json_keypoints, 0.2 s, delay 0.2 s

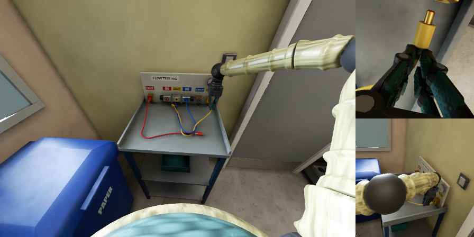R 792 -290 69, -8 1 -100, -14 -99 0, 10. Base. Head -4 40. Camera 135 -7 533, 76 -5 -65, -7 -100 0
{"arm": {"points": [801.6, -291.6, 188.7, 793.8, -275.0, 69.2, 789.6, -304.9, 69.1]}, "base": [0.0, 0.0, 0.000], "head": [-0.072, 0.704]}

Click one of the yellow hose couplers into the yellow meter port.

{"arm": {"points": [813.4, -289.6, 191.3, 804.8, -278.9, 71.7, 802.0, -298.7, 71.8]}, "base": [0.1, 0.0, 0.000], "head": [-0.069, 0.703]}
